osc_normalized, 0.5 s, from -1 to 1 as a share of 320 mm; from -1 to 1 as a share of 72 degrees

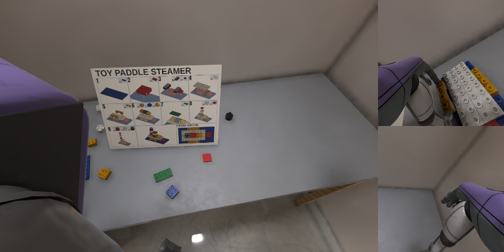R 494 -192 599, 0 0 -100, 100 0 0, 96, tips 15 -12 123, 21 106 124, 4 106 125, -13 107 122. L 44 522 48, 0 2 -100, 72 -70 -1, 39, tips 16 -10 116, 16 -83 118, 6 -45 63, -10 -43 56. Base. Head 30 55. Camera 126 36 614, 50 29 -82, 50 -87 0

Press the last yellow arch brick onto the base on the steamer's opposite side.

[0.000, 0.000, 0.000, 0.000, 0.000, 0.000, -1.00, 0.000, 0.000, 0.000, 0.000, 0.000, 0.000, 0.000, 0.000, 0.000, 0.000, 0.000, 0.000, 0.004, 0.002, -0.070, 0.008, 0.001, 0.000, 0.51, 0.000, 0.000, 0.000, 0.000, 0.000, 0.000, 0.000, 0.000, 0.000, 0.000, 0.000, 0.000, 0.000, 0.000, 0.000, 0.000, 0.000]
